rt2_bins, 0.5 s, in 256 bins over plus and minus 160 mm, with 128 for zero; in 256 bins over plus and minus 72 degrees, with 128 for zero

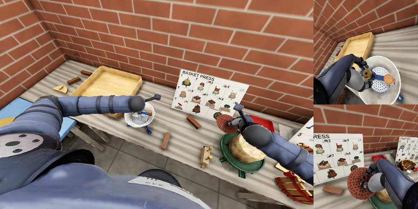R 488 -255 998, 29 30 -91, 72 -69 0, 7, tips 16 32 125, 16 63 125, 7 45 63, -10 43 56, -22 41 51. L 452 235 955, 0 -1 -100, -77 -63 0, 38, tips 15 -20 125, 24 -74 125, 6 -73 125, -10 -41 66, -21 -40 59. Base. Head 17 55. Camera 119 21 1542, 55 17 -82, 29 -96 0

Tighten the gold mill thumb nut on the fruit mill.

0 128 128 128 128 128 128 255 128 128 128 128 128 128 128 128 128 128 128 128 128 128 128 128 128 127 128 128 128 180 128 124 128 128 132 128 129 133 128 128 128 128 128 128 128 128 128 128 128 128
